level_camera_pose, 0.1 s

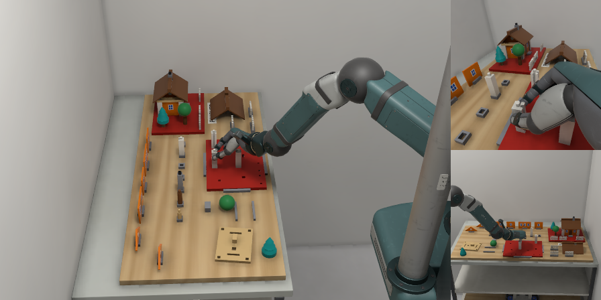R -32 1042 1401, -74 68 3, -1 -5 100, 5, tips 16 32 125, 16 59 126, 6 44 70. Base. Camera 1118, 0 59 81, 100 1 0
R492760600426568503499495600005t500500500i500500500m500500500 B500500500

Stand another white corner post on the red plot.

R492761600427568503499495600000t500505499i501496499
